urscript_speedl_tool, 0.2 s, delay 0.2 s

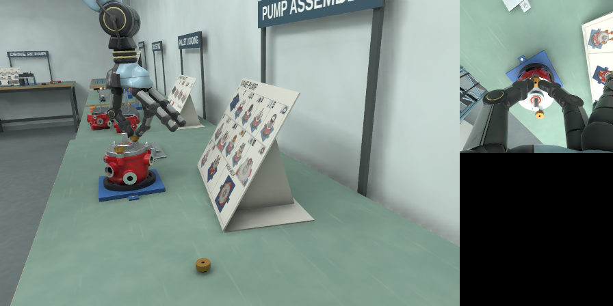R -265 194 907, 2 100 1, 97 -2 -23, 6, tips 0 -16 176, 30 126 155, 0 13 177, -30 126 155. Base. Camera 338, -1 28 96, 100 2 0

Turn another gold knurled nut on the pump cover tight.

speedl(in_tool([0.000, 0.000, 0.000, -0.02, 0.01, 1.83]), a=5)
rq_move(231)
set_thumb([0.000, -0.013, 0.002])
set_index([0.000, 0.000, 0.000])
set_middle([0.000, -0.006, 0.003])
set_ring([0.000, 0.000, 0.000])
set_base([0.000, 0.000, 0.00])
